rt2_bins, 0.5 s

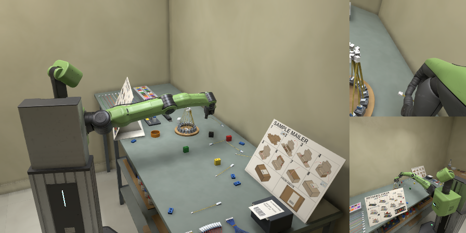R 429 -763 101, 18 6 -98, 90 -41 14, 0, tips 17 38 106, 19 51 108, 6 44 71, -10 40 63. Base. Camera -1348 -400 913, 91 -8 -41, -9 -100 -1

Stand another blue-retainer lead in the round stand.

0 127 128 139 128 128 128 255 128 128 128 128 128 128 128 128 128 128 128 128 128 128 128
